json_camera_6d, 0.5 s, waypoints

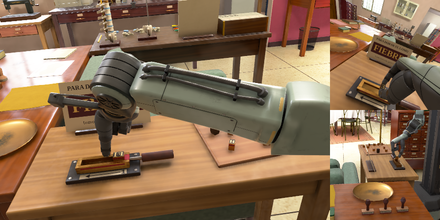R -136 82 611, -19 84 51, -3 -52 85, 5, tips 19 39 148, 21 72 150, 8 54 76, -13 52 68. Camera 1213, -7 -87 -49
{"arm": {"position": [-0.136, 0.082, 0.611], "rotation": [-0.981, -0.144, -0.127, -0.034, -0.520, 0.853], "gripper": 0.005, "thumb": [0.019, 0.039, 0.148], "index": [0.021, 0.072, 0.150], "middle": [0.008, 0.054, 0.076], "ring": [-0.013, 0.052, 0.068]}}

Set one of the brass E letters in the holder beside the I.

{"arm": {"position": [-0.134, 0.085, 0.613], "rotation": [-0.981, -0.157, -0.115, -0.018, -0.514, 0.857], "gripper": 0.000, "thumb": [0.020, 0.049, 0.145], "index": [0.023, 0.063, 0.147], "middle": [0.008, 0.053, 0.077], "ring": [-0.013, 0.052, 0.068]}}
